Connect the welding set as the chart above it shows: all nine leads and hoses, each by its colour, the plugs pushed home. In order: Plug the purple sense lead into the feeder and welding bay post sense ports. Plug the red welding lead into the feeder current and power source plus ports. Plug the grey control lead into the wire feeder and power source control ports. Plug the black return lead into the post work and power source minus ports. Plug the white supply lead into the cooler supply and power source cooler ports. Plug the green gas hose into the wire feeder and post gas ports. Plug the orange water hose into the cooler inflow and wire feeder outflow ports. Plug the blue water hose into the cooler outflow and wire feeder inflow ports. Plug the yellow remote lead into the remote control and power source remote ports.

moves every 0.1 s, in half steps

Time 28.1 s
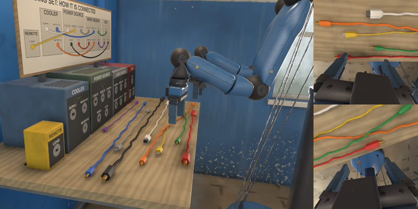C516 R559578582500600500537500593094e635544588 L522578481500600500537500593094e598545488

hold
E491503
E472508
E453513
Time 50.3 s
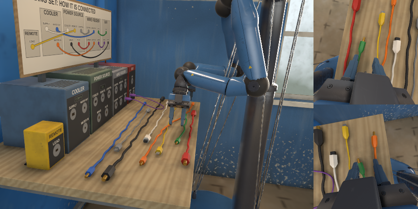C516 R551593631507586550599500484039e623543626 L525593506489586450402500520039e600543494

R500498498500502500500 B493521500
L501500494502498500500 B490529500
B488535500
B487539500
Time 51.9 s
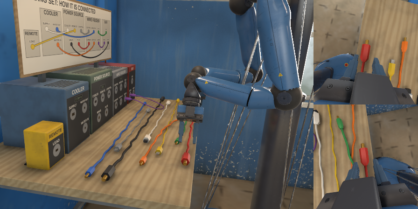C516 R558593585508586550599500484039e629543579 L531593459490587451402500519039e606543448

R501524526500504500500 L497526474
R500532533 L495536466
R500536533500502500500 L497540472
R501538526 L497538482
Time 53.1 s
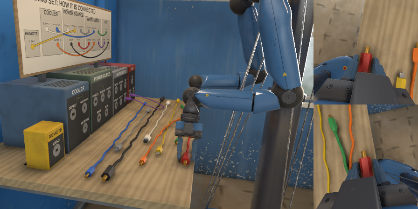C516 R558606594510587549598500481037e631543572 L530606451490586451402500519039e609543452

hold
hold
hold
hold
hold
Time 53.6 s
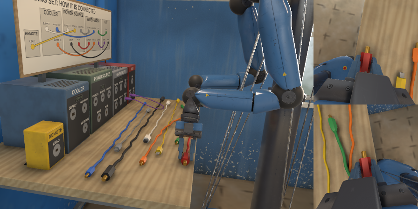C516 R558606594510587549598500481029e631543572 L530606451490586451402500519029e609543452

R500490498500498500500 L500490502500504500500
R499476496500494500500 L501476504500508500500
R499456494500488500500 L502456508500512500500
R496436491500482500500 L502436512500516500500
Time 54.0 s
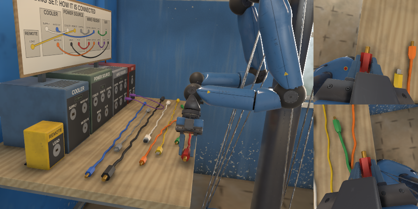C516 R558601593507587550599500486029e632542573 L530600452487586451403500525029e611542450

R495416487500476500500 L501416514500522500500
R491404485500472500500 L498404519500528500500
R479402486500468500500 L488402531500532500500
R464410485500466500500 L478410543500534500500
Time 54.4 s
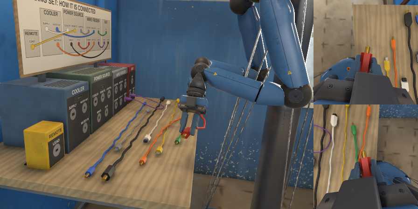C516 R555580590496587550600500508029e635541577 L529580457477586455411499545029e612541446

R446426486500466500500 L461426559498536502500
R433440489500466498500 L447442572498536502500
R424452488500466498500 L442454579500534502500
R420462489500466500500 L441460581501532504500
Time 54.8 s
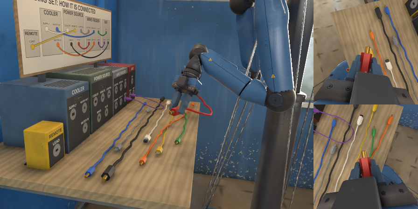C516 R541566587484587547594499534029e623545575 L518566472464585463426499567029e599545448

R420466489500466502500 L439466583501534504500
R420472489500466502500 L439472583500534502500
R418486488500464500500 L437486586500534502500
R418500488500464500500 L437500586502536502500
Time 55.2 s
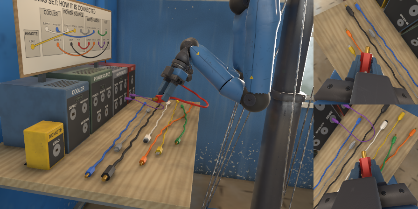C516 R523561585471587541581499558029e609548571 L504561490454585473446498584029e584548459

R418510488500464502500 L437510586502536500500
R418516488500464502500 L437516586500536498500
R418518486498464500500 L437518586500536498500
R420518487498466500500 L439518585500536498500
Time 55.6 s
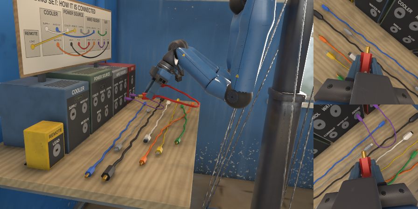C516 R504564582461587531562500578029e599549569 L490564510449585486472499596029e573548469

R420518487500466500500 L439518585500536498500
R420518487500464502500 L439520585500536500500
R420518485498464502500 L439520585500536500500
R420522487498466500500 L439522583500534498500
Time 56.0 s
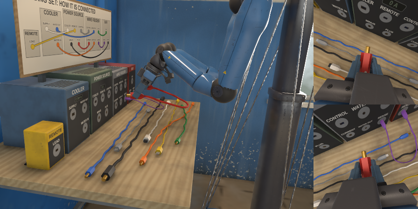C516 R488568579454586521542500591029e587548569 L478568526448585498496500600029e562546479

R422536489500470500500 L439536575502530498500
R429554494500474500500 L443554564502526498500
R442574497498484500500 L453574542500516500500
R458586502498494502500 L462586522500506500500
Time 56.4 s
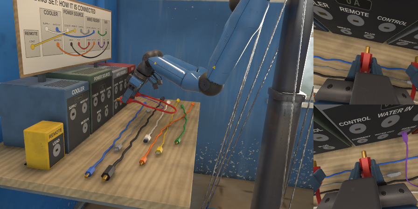C516 R470580577451587510520500598029e577546570 L463580543450586509518501598029e553542486

R468580504500498502500 L467582509
R472564503 L470564504502500502500
R478540504 L476542501
R482520503 L482520500
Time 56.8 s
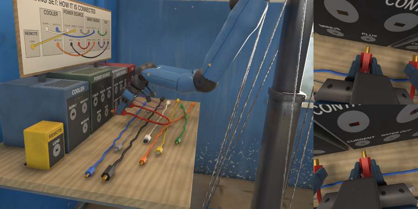C516 R463594579450586510519500598029e572545570 L456594545449586510519500598029e548539489

R492508502 L492506500
hold
hold
hold
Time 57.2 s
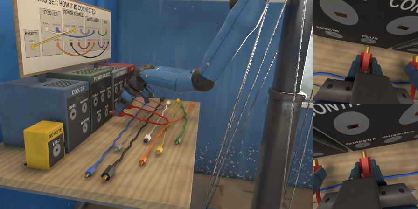C516 R462595579450586510519500598029e571544570 L455595545449586510519500598029e547539489

hold
R490498500500500498500 L492500500500500498500
R482498502 L482500502
R482498504 L482498502
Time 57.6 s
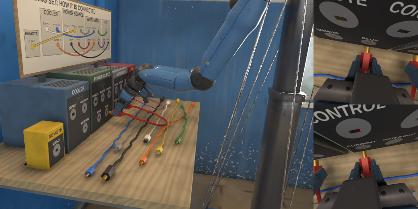C516 R460595579451586510519500598029e569543571 L454595545450586510519500598029e545538490

R486498503 L486500503
R490498502 L490498502
R492498502 L494498501
R492498502 L492500502
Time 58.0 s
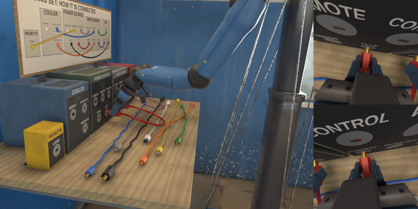C516 R457595580451587510519500598029e566542571 L451595545450586510519500598029e543537491

R488500502 L486500503
R478500504 L478502504
R471500506 L471500506
R463498507 L463500507
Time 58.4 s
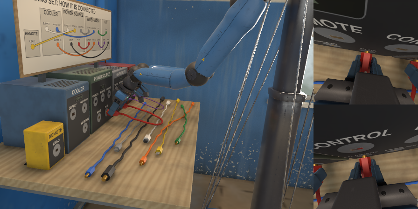C516 R454595580451587510519500598029e562541571 L448595546450586509519500598029e540534493

R457500509 L455502509
R449500510 L449502510
R445500511 L445502511
R445500511 L445500513
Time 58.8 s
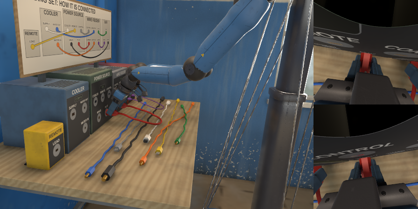C516 R453595580453588510519500598029e557538572 L446595546452587509519501598029e535530496

R449500510 L449500512
R467500507 L467500509
R484500503499500506500 L484500503
R498500500 L498500500
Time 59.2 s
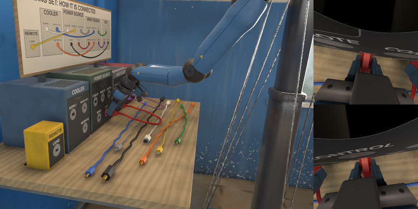C516 R453595580453588509519500598029e560540571 L446595546452588509519501598029e537533494

R506498499 L506500499
R505498497 L506500499
hold
R504498497
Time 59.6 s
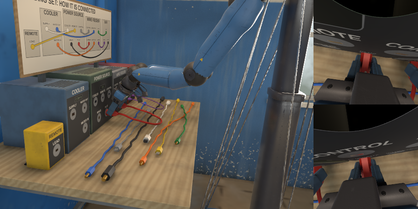C516 R453595580452587509519500598029e562541571 L447595546450586510519500598029e539534493

hold
R502496500500500500500 L502496500 B500500500
R504496499 L504496499
hold
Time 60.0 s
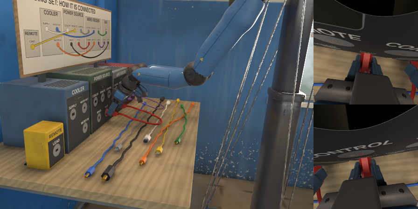C516 R453595580452587509519500598029e562541571 L447595546450586510519500598029e539534493

hold
R502498498500500500512 L502498500500500500512
hold
hold
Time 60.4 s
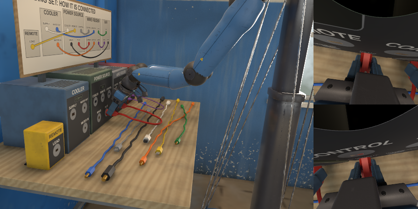C516 R453595580452587509519500598036e562541571 L447595546451586510519500598029e539534493

R502498500
hold
hold
hold
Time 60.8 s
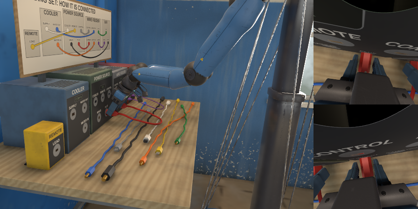C516 R453595580451587509519500598041e562541571 L447595546450586510519500598041e539534493

hold
R510492498 L509492496
R520482496 L519482494
R531464494500502502500 L529464492500498500500
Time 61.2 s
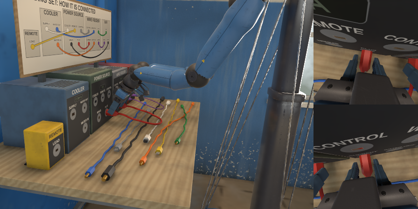C516 R456592580451587509519500598041e564542571 L449593545451586509519500598041e541536492

R536452495500506502492 L533454483500492500492
R536462499500514500500 L530462468500482500500
R533480504500522500500 L523478453500470500500
R528494509500524500500 L516494446500464500500
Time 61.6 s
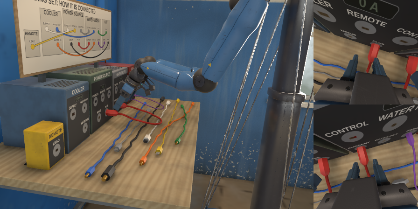C516 R464586580452586515531501595033e571544570 L456585537449586501502500600035e548540488

R525500511500526500500 L510500445500464500500
R524500509500526500500 L510500445500464500500
R526500509500526500500 L514502446498464500500
R526500509500528500500 L514500446498464500500
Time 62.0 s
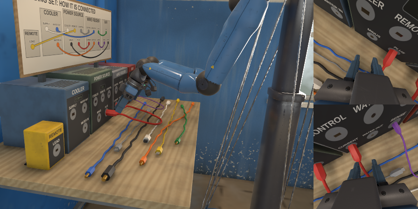C516 R469586582456586523548501588033e574545569 L458586527451586489478500598033e551542485

R526500509500528500500 L514498446500462500500
R524502509500530500500 L514500446500462500500
R524502509500534500500 L512502447500464500500
R524504509500536498500 L510500449500466500500
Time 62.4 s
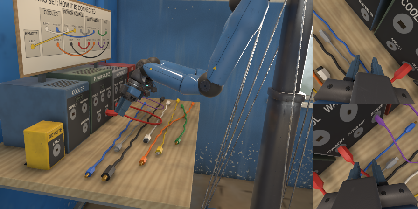C516 R475586585464587534570501572033e576546569 L461586513457586474448500586033e552543483

R524504509500536500500 L513500451500468498500
R524502508502536500500 L513500451500466498500
R524502508500536500500 L513500451500466500500
R524502508500536500500 L513500453500468500500
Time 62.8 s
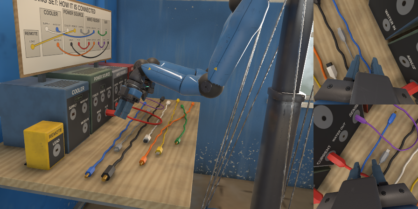C516 R481587587475586543587501549033e575545568 L464586502465587465428499570033e552543481

R524504509500536500500 L513502453498468500500
R524506508500536500500 L513504453498468500500
R522508508500536498500 L513506455500468500500
R522510506500536498500 L512510457500470500500
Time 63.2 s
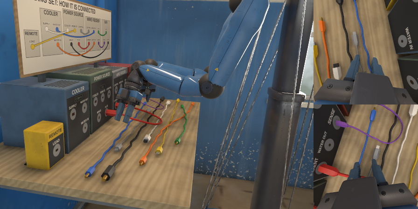C516 R485588588486587548596501527033e573545567 L467587493473586457415500552033e552543479

R522514506500536500500 L510516459500472500500
R520516506500536500500 L511520461500474500500
R520516506500534500500 L509520464500476500500
R517514505500530500500 L508518468500478498500
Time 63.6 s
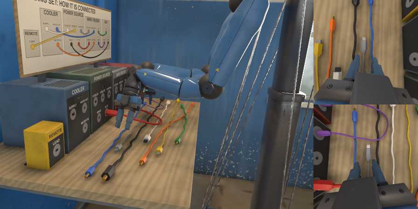C516 R490592590500586550600501499033e569544567 L469591484483587453406500534033e551543477

R515512503500526500500 L508514476500482500500
R509508502500518500500 L505510483500488500500
R505506503500510500500 L504506489500494500500
hold
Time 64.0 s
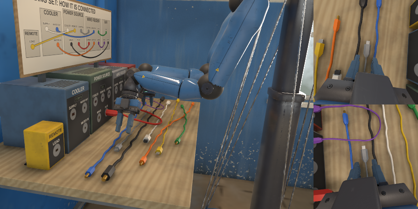C516 R492594590507586550599501484033e567543567 L470594480488587451403500524033e551543476

R502500500
hold
hold
R501504506 L496504493500498500500
R501512514500502500500 L493512485500496500500
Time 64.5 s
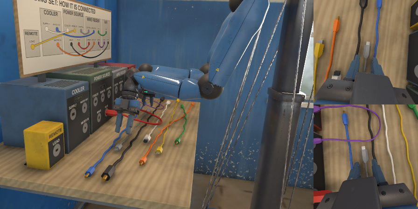C516 R492595591507586550599501484033e567543567 L470594479488587451403500523033e550543476

R501524526500504498500 L491524475500496500500
R500532533498504498500 L489532467500496500500
R502536528498504500500 L490536471500496500500
R500534520500502500500 L492536481
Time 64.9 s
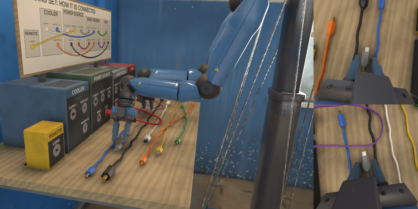C516 R492601597510587549598500481033e566543569 L468601473490587451402500520033e549543475

R500528512 L496530489500498500500
R501520506 L499520494
R502510502 L502510498
hold
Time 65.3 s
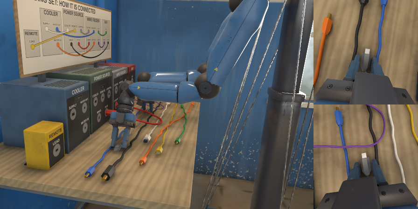C516 R492606599510587549598499481033e566542570 L467606472490587451402500519033e548542474

L500498500
R500498500500500500467 L500498500500500500467
R500500500
hold
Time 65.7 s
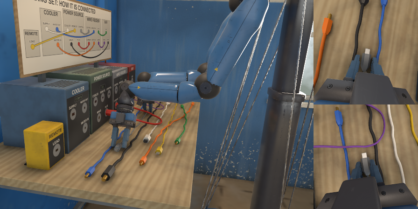C516 R492606599510587549598499481023e566542570 L467606472490587451402500519033e548543474

hold
hold
hold
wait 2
R500490498500498500500 L500490502500504500500
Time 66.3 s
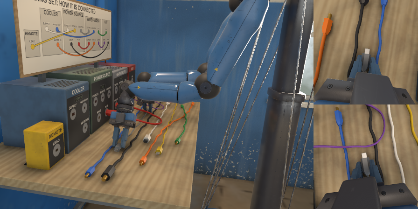C516 R492606599510587549598499481022e566542570 L467606472490587451402500519022e548543474

R499476496500494500500 L501478504500506500500
R499458494500488500500 L501458506500512500500
R498440492500484500500 L502438508500518500500
R498420488500478500500 L502418512500522500500
